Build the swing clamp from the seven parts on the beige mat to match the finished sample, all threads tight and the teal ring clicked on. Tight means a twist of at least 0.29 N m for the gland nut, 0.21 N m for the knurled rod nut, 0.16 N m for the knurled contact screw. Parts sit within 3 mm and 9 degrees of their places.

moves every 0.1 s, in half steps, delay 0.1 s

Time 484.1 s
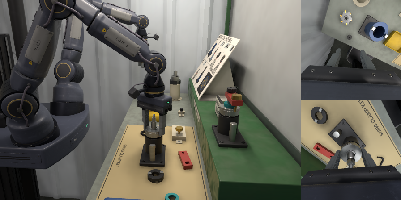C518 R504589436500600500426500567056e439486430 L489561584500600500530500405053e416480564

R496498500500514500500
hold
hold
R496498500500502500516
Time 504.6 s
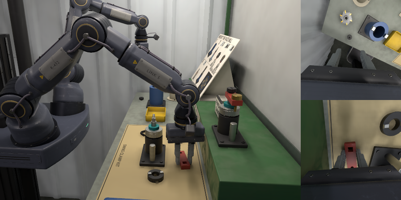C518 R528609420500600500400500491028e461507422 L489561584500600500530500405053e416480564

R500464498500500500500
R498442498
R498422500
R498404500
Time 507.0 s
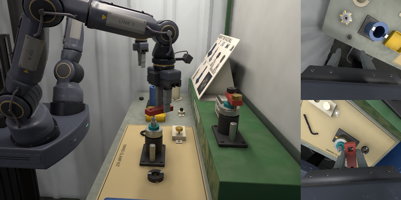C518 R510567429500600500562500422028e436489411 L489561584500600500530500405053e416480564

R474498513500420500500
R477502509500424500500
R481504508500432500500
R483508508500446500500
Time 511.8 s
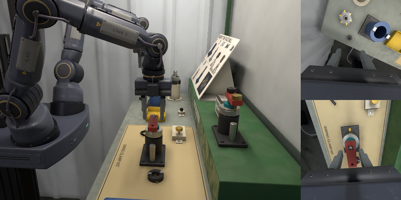C518 R503575432500600500600500490044e434490406 L489565584500600500529500404053e417480564

R485462458500542500500 L498586504500510498500
R479470441500556500500 L498590504500510498500
R476478431500566500503 L496588503500510500500
R475486424500572502500 L496578503500510500500
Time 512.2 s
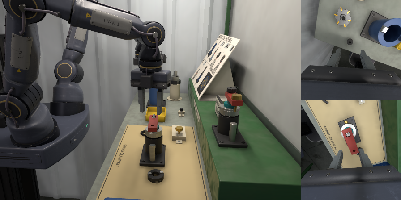C518 R501567424500600500592500461044e427487405 L489583585500600500521500402053e426482564

R473490420500576502500 L498564504500508498500
R473490420500576500500 L498542502500506498500
R473488422500574500504 L498524500
R473488422500576500500 L498512500500502500500
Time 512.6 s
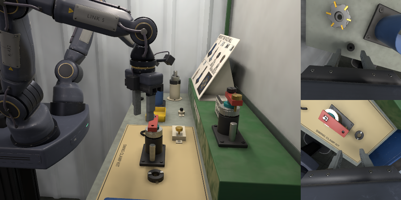C518 R496565407500600500558500419047e420485404 L488597586500600500515499401053e434485565

R475490422500576500500
R475490424500574500500
R476488429498568502500
R477490437500560502500
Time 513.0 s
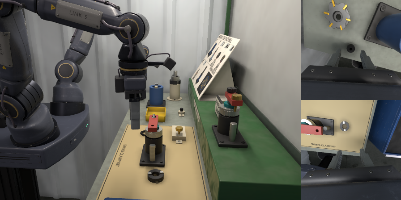C518 R490562391500600501506501400048e415484403 L488599586500600499514499401053e435486565

R484492450500548500500
R488496466500534500500
R490496479498522500500
hold
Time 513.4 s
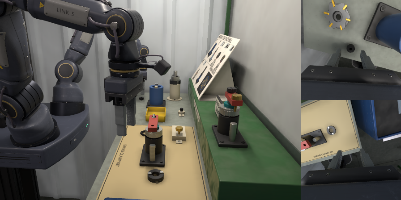C518 R487561380499600501469501405048e414484402 L488599586500600500514499401053e435486565

R496498498500502500500
hold
hold
L498504500
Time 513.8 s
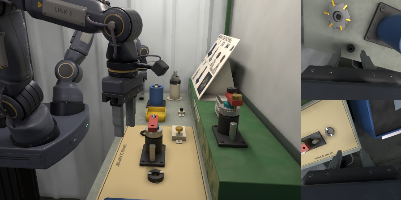C518 R487561379499600500465500406048e414484402 L488599586500600499514499401053e435486565

L496512500
L496522498
L496530498502500500500
L496532500
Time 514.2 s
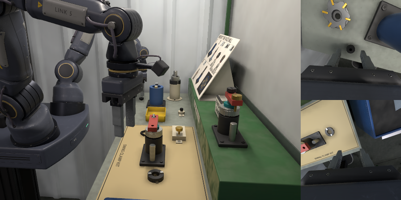C518 R486561379499600500465500406048e414484402 L488601585500600500514499401053e437487565

L496530502
L496522502
L496514500
hold
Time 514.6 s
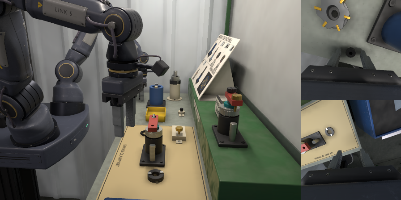C518 R487561379499600500465500406048e414484402 L488607585500600500514500401053e441489566

hold
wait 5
L498500502500500500460
L498500502500500500460
L500498500500500498460
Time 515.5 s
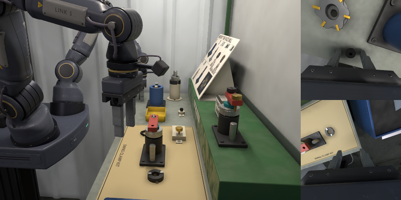C518 R487561379499600500465500406048e414484402 L488608585500600500514500401053e442489566

L500498500
L498498500500500500500
L498500500500500500460
hold
